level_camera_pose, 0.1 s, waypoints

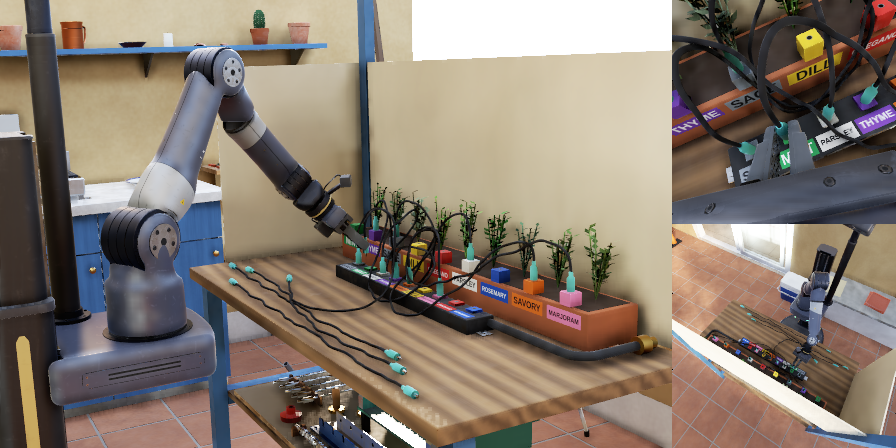R 46 409 1914, 68 71 20, 30 -3 -95, 12. Base. Camera 505, -1 19 98, 100 4 0
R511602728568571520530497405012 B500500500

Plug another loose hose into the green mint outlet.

R513604729568570521530500404000
